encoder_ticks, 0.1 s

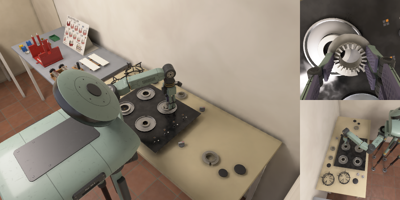R joints -68 103 80 98 75 99 -13, 705 156 937, -1 0 -100, -31 -95 1, 50. Torso joints 615. Base. Camera -92 -636 1972, 47 58 -66, 73 -68 -8
1269,3222,2953,3158,2900,3171,1898,50,615,0,0,2048

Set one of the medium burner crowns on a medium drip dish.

1253,3212,2965,3138,2925,3167,2047,39,616,0,0,2048
